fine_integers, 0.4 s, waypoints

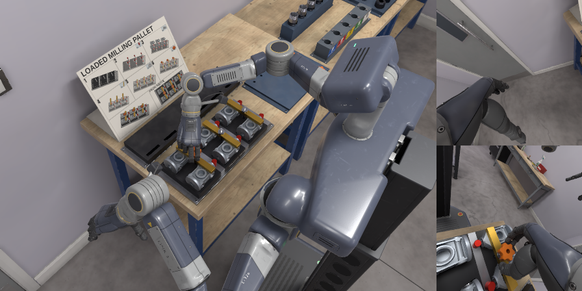R 471 37 102, 0 0 -100, -54 84 0, 43, tips 15 17 124, 24 76 125, 6 76 125, -10 40 66, -21 39 59. L 403 439 272, -13 7 -99, -93 -35 10, 96, tips 15 12 123, 21 -106 124, 4 -106 125, -13 -107 122, -28 -104 102. Base. Camera -4 662 1215, 31 -50 -81, -83 -56 3
47115,3720,10228,8747,-30162,19,4340,1468,1726,12416,2395,7559,12538,583,7572,12547,-968,4007,6587,-2104,3934,5947,40320,43899,27160,25491,-17825,-2331,9600,1509,1203,12307,2107,-10567,12423,400,-10621,12530,-1251,-10689,12155,-2811,-10438,10221,0,0,0

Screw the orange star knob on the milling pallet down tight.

47097,3798,10224,18778,-25229,70,4365,1480,1638,12419,2394,7563,12536,582,7576,12543,-973,3998,6583,-2080,3938,5956,40299,43947,27110,25492,-17826,-2326,9600,1509,1203,12308,2107,-10567,12423,400,-10620,12530,-1251,-10689,12155,-2811,-10438,10221,10,6,2
